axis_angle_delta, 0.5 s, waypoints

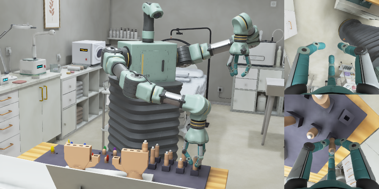R 611 -77 68, 0 0 -100, 69 72 0, 17, tips 0 -14 147, 14 9 147, -15 9 146. L 418 281 388, 0 0 -100, 0 -100 0, 39, tips 0 27 147, 24 -14 147, -24 -14 147. Base. Camera 1745 -935 653, -86 46 -22, 46 89 4

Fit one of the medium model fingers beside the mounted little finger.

right position: 0.0 0.0 1.6; gripper: 0.0; thumb: 0.0 1.9 -1.0; index: -2.2 -1.3 -1.4; middle: 2.1 -1.2 -1.3
left position: 0.0 0.0 0.0; gripper: 4.0; thumb: 0.0 0.0 0.0; index: 0.0 0.0 0.0; middle: 0.0 0.0 0.0
base: 0.0 0.0 0.0
